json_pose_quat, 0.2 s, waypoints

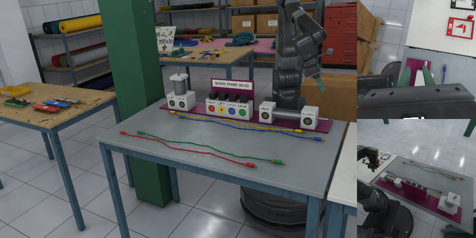R 358 159 194, 0 42 -91, 100 1 0, 32. Base. Camera 1804 7 684, -85 -33 -40, -32 94 -11
{"arm": {"position": [0.358, 0.159, 0.194], "rotation": [0.153, -0.689, -0.692, -0.151], "gripper": 0.032}, "base": [0.000, 0.000, 0.000]}

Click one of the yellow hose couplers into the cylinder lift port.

{"arm": {"position": [0.358, 0.161, 0.194], "rotation": [0.154, -0.689, -0.692, -0.152]}, "base": [-0.004, -0.019, -0.040]}
